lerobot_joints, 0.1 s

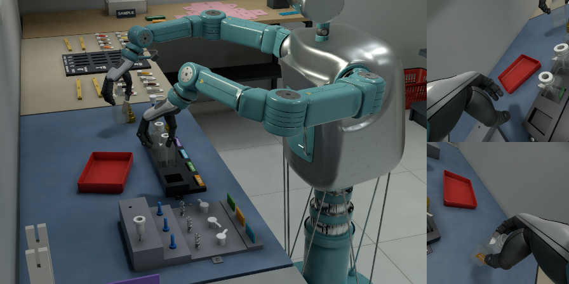R joints 108 55 -100 74 97 -52 -2, 640 -357 134, 0 0 -100, 94 35 0, 40, tips 15 19 124, 24 74 126, 7 74 125. L joints 105 29 -89 93 68 -68 49, 594 72 162, 0 0 -100, -94 34 0, 35, tips 15 -22 124, 24 -72 125, 7 -72 126. Torso joints 260. Base. Camera 861 1461 839, -26 -86 -43, -96 29 0
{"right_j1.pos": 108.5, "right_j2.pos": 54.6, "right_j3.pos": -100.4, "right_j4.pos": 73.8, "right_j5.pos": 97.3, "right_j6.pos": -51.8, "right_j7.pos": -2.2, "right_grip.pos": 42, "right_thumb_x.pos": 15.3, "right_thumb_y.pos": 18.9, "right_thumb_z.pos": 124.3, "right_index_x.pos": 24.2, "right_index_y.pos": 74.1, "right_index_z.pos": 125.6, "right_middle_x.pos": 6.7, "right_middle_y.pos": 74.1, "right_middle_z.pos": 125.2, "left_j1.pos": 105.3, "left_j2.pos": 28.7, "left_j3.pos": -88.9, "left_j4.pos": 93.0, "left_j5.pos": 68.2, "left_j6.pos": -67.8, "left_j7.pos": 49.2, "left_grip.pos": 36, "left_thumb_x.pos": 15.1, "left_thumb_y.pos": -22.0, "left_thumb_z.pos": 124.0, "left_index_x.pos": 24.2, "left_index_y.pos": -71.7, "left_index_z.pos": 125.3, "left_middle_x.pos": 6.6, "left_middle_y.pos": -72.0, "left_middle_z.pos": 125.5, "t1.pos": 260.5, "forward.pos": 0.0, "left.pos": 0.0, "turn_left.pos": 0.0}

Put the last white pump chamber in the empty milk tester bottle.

{"right_j1.pos": 115.2, "right_j2.pos": 53.3, "right_j3.pos": -101.5, "right_j4.pos": 77.5, "right_j5.pos": 95.3, "right_j6.pos": -56.4, "right_j7.pos": 6.0, "right_grip.pos": 27, "right_thumb_x.pos": 17.3, "right_thumb_y.pos": 45.0, "right_thumb_z.pos": 118.1, "right_index_x.pos": 22.8, "right_index_y.pos": 60.6, "right_index_z.pos": 123.0, "right_middle_x.pos": 6.1, "right_middle_y.pos": 61.5, "right_middle_z.pos": 121.6, "left_j1.pos": 104.4, "left_j2.pos": 34.4, "left_j3.pos": -87.8, "left_j4.pos": 90.5, "left_j5.pos": 70.9, "left_j6.pos": -65.6, "left_j7.pos": 40.6, "left_grip.pos": 36, "left_thumb_x.pos": 15.1, "left_thumb_y.pos": -22.1, "left_thumb_z.pos": 124.0, "left_index_x.pos": 24.2, "left_index_y.pos": -71.2, "left_index_z.pos": 125.3, "left_middle_x.pos": 6.6, "left_middle_y.pos": -72.1, "left_middle_z.pos": 125.5, "t1.pos": 259.8, "forward.pos": 0.0, "left.pos": 0.0, "turn_left.pos": 0.0}
